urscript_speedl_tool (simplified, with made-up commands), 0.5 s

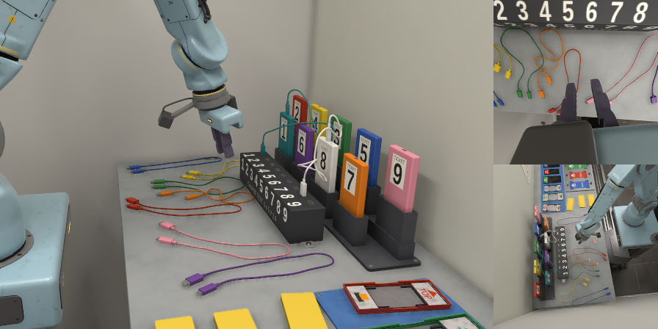R -40 272 939, 22 97 12, 49 0 -87, 21. Base. Camera 1212, 1 31 95, 100 -3 0

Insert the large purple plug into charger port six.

speedl(in_tool([-0.145, 0.189, 0.043, 0.02, -0.46, -0.21]), a=5)
rq_move(180)
set_base([0.000, 0.000, 0.000])
